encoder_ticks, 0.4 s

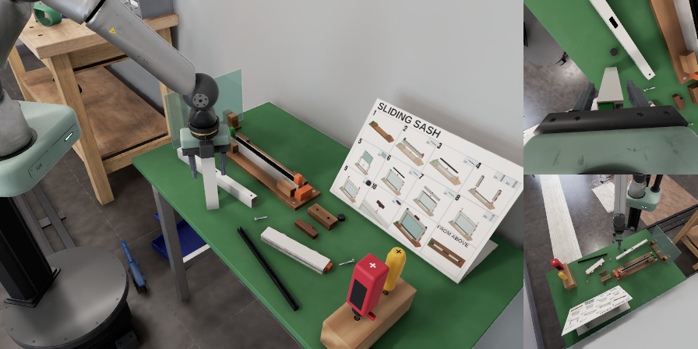R joints 14 42 22 100 -18 43 -94, 569 33 122, -2 4 -100, 94 34 0, 59. Torso joints 495. Base. Camera 834 -702 742, -14 76 -63, 98 18 0
2206,2523,2300,3184,1848,2538,981,59,495,0,0,2048

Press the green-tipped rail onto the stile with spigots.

2354,2590,2423,3125,1976,2626,825,59,495,0,0,2048
